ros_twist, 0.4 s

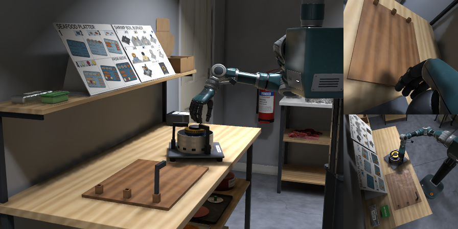R 338 -448 1013, 2 0 -100, 76 65 1, 34, tips 15 22 125, 21 71 126, 4 71 126, -12 72 122, -28 74 109. Base. Camera 590 1384 1390, -6 -98 -19, -100 6 0

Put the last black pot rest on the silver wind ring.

twist: {linear: {x: 0.095, y: 0.208, z: 0.011}, angular: {x: -0.03, y: -0.02, z: 0.90}}
gripper: {position: 0.034}
thumb: {thumb_x: 0.000, thumb_y: 0.000, thumb_z: 0.000}
index: {index_x: 0.000, index_y: 0.000, index_z: 0.000}
middle: {middle_x: 0.000, middle_y: 0.000, middle_z: 0.000}
ring: {ring_x: 0.000, ring_y: 0.000, ring_z: 0.000}
little: {little_x: 0.000, little_y: 0.000, little_z: 0.000}
cmd_vel: {linear: {x: 0.000, y: 0.000}, angular: {z: 0.000}}
